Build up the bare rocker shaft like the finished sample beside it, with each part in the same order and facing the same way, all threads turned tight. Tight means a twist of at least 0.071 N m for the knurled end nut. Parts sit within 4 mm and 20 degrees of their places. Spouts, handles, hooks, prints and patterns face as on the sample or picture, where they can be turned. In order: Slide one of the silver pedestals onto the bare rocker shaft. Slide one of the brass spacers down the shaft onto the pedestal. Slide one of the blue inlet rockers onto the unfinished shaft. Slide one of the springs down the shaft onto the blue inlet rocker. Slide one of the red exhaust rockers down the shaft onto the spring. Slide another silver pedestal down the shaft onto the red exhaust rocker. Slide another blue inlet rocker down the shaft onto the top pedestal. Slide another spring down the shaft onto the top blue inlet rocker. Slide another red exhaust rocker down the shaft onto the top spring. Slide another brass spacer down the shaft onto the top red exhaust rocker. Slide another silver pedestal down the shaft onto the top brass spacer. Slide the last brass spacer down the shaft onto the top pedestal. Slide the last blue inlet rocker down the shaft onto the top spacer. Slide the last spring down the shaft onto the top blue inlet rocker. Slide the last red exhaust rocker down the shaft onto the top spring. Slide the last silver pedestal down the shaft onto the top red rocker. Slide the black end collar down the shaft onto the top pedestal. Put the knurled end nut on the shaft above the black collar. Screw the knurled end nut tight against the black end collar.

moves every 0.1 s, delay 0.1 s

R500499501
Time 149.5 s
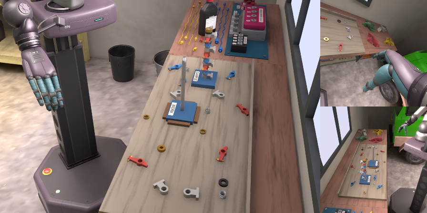C536 R423643461500600500555500417096t515488623i521606624m504606625r487607622l472604602e375521527

Rm500498500
Ri498500500m500481499r500489501l500498501
Ri496500500m500456485r500458494l502476507
Ri495500500m502445462r502437467l506446496
Rm502460457r503450448l507440468
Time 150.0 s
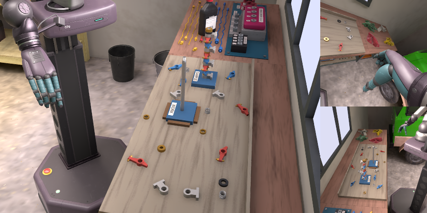C536 R423643461500600500555500417086t515488623i518605624m504571617r487576620l473588608e375521527

Ri498500500m502483470l505462455
Rl501489465
Rm500499494l500500486
R500500501m500500495r500501495l500501494
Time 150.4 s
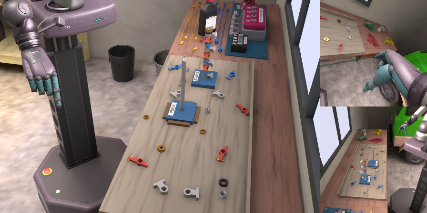C536 R423643461500600500555500417072t515488623i515605624m506543579r490539571l478538564e375521527

B501499503
B503495512
B505490524
B508485536
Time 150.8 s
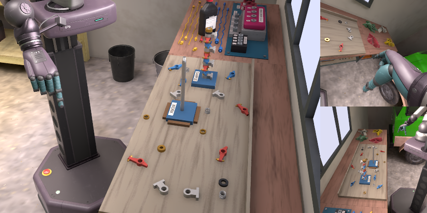C536 R425643461500600500557500418072t515488623i515605624m506544574r490540566l479539560e375521526

B511482547
B514478556
B516475564
B518472571
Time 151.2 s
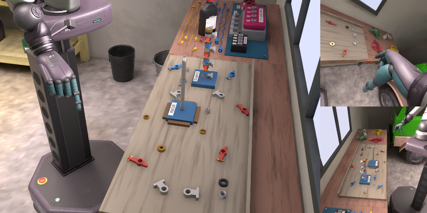C536 R438643456500600500568500427072t515488623i515605624m506544574r490540566l479539560e379521514

B519471576
B519470578
B519470578
B519470577
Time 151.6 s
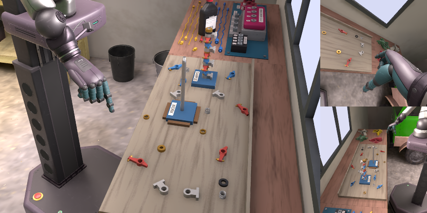C536 R459643452500600500583500444072t515488623i515606624m506544574r490540566l479539560e388521496

B519472575
B518473570
B516476563
B513479554
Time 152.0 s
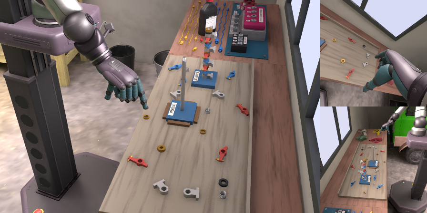C536 R479643453500600500593500464072t515488623i515606624m506544574r490540566l479539560e401521481

B510483545
B507487534
B505491522
B502496510
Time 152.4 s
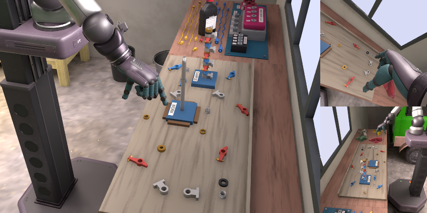C536 R491643456500600500597500476072t515488623i515606624m506544574r490540566l479539560e411521473

hold
hold
hold
hold
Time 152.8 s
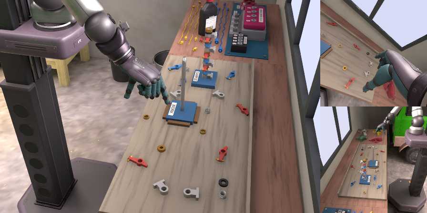C536 R491643457500600500597500476072t515488623i515606624m506544574r490540566l479539560e412521472

hold
R499502500
R499508501e500509500
R499517501e500517500
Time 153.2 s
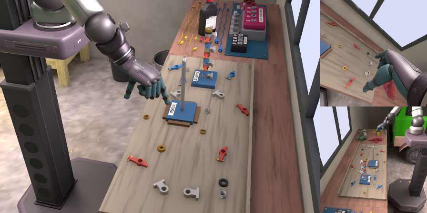C536 R491644457500600500597500476072t515488623i515606624m506544574r490540566l479539560e412522472

R500525501e500525499
R500529501e501529496
R500530500e501529495
R499527500e500527497
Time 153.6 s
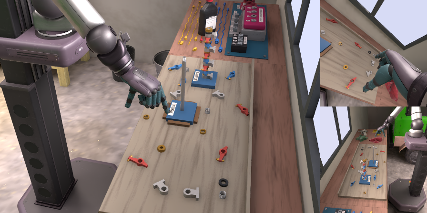C536 R492653457500600500597500476072t515488623i515606624m506544574r490540566l479539560e412529471

R499525500e500525500
R499523501e499524502
R499524501e500525502
R499525501e500525501
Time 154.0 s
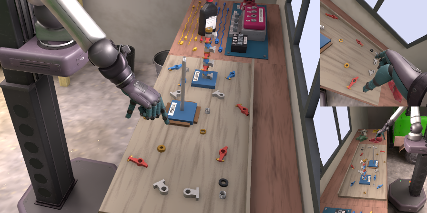C536 R492662457500600500597500476072t515488623i515606624m506544574r490540566l479539560e412539470

R499525500e500525500
R500524500e500524501
R500519500e499521505
R500512501e499515507
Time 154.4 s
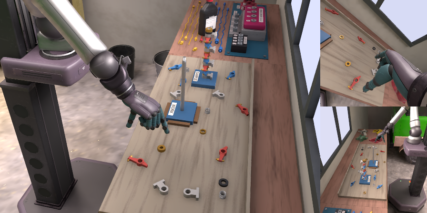C536 R491671457500600500597500477072t515488623i515606624m506544574r490540566l479539560e412548470

R499505501
hold
hold
hold
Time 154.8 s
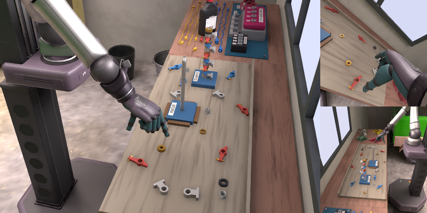C536 R491673457500600500597500476072t515488623i515606624m506544574r490540566l479539560e412551472

R505502495t500511501i500489501
R511503489501500499500
R519506481502499499500t500514501i500486501
R524508475504499499500t500512500i500487500
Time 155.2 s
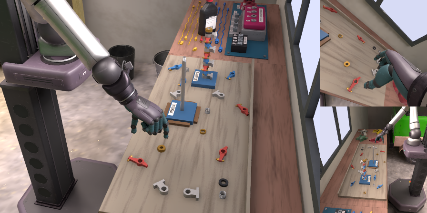C536 R494674454500600501597500476056t515498624i515595625m506544574r490540566l479539560e413552471

R531511468505498499500t500511500i500494500
R535514463506498498500t500505500i500495500e528526475
R537517459508498498500t500503500i500496500e529534471
R536520458511497497500t500511499i500486499m500500498r500500498l500501498e526541469
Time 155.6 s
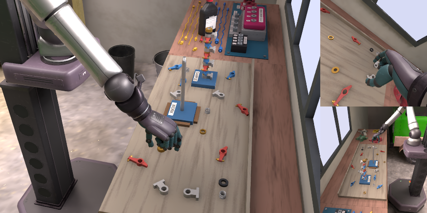C536 R505678443501600508598500479040t515509624i515585625m506544574r490540566l479539560e421559463

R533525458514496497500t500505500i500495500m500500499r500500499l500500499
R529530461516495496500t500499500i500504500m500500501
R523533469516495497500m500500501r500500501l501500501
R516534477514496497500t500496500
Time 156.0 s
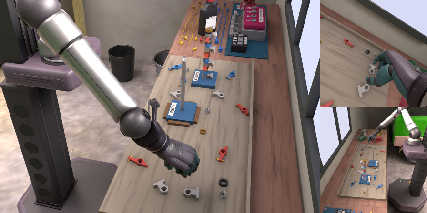C536 R517687429504597525599500484034t515513624i515581625m506543574r490540565l478539559e430576452

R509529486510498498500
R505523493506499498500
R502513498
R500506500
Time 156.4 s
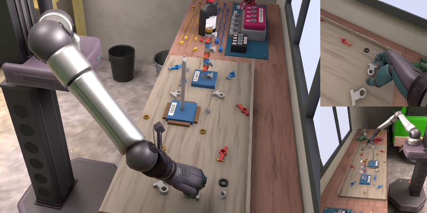C536 R521698425505593537599500487038t515511624i515583625m506544574r490540566l479539559e435594445

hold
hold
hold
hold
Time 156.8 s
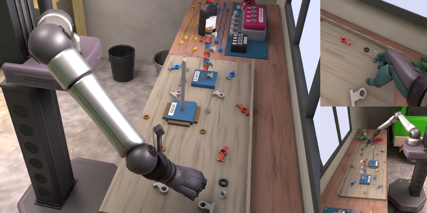C536 R521699425505593537599500487038t515511624i515583625m506544574r490540566l479539559e435596445

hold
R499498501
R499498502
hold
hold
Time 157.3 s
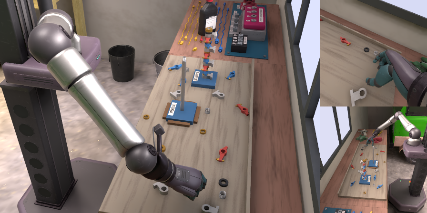C536 R521698425505593537599500487038t515511624i515583625m506544574r490540566l479539559e435595445

hold
R501493499500502500500
R503487496500504500500
R507480490500507500500
R512480484500510500500
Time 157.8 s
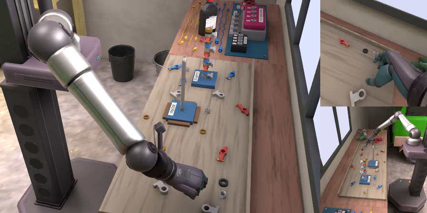C536 R522696424506593537599500484038t515511624i515583625m506544574r490540566l479539559e435594445

R518484477499511500500
R521493475500512500500
R521505476500511500500
R517514480500511500500
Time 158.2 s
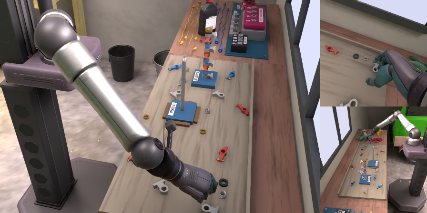C536 R529692415511593536595500470038t515511624i515583625m506544574r490540566l479539559e440594447

R512518485499509500500
R507516491499507500500
R503510496
hold
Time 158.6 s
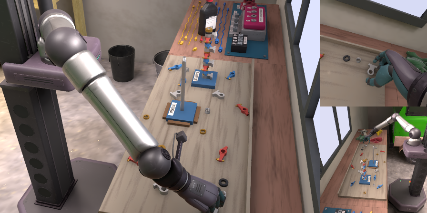C536 R533697410514593535592500462038t515511624i515583625m506544574r490540566l479539559e443598446

hold
hold
R504505499500499500500
R508511498500498500500
R508516498
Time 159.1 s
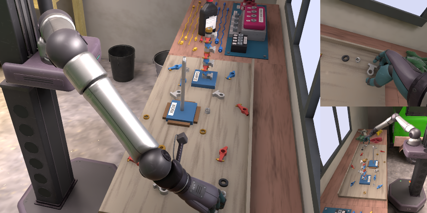C536 R533698410514593534592500461038t515511624i515583625m506544574r490540566l479539559e444600446

R504516499t500506500i500494500
R500512500
R499508501
Ri500498500
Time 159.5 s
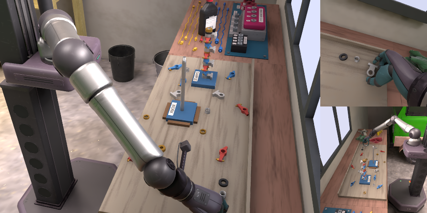C536 R535704409514593535593500463032t515515624i515579625m506544574r490540566l479539559e447606446

R500501501t500508499i500492499m500500498r500500498l500500499
Rt500501500i500497500m501500500r499500500l499500500
Rt500506499i500493499m500500499r500500499l500500499
Rt501513498i501487498m500500497r500500497l500500497
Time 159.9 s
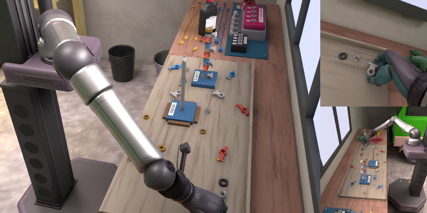C536 R535705409514593535593500462027t515518624i515575625m506544573r490540565l479539559e447607446

Rt501516497i502484497l501501497
Rt501517497i502483497m500500497r500500497
Rt501518497m500500497r500500497l501501498
Rm500500497l500500498
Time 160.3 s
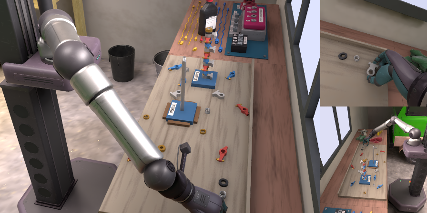C536 R535705409514593535593500462025t515519624i515574625m506544570r490540562l479540556e447607446

Rm500500497r500500497l500500498
hold
Rm500500497r500501497l500501498
hold
R499495502
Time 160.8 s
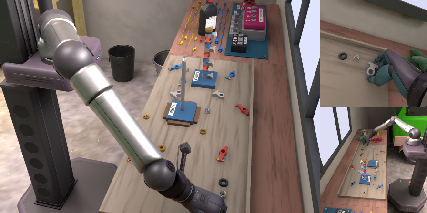C536 R535705409514593535593500462025t515519624i515574625m506544566r490540559l479540553e447607446

R499488504m500501498r500501499l500501498
R499478509
R498468517
R497462528500499500500r499501499
